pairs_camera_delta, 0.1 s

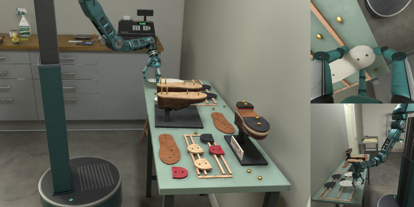R -15 -158 1918, -7 92 38, -57 -35 74, 71, tips 0 -47 152, 35 20 151, -39 22 152. Base. Camera 657, 3 -92 -39

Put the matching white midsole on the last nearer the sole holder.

position x=+1 y=-4 z=-4 rotation rx=+0.0 ry=+0.0 rz=-0.1 grip=-15 thumb thumb_x=+0 thumb_y=+17 thumb_z=-4 index index_x=-13 index_y=-9 index_z=-3 middle middle_x=+19 middle_y=-16 middle_z=-6
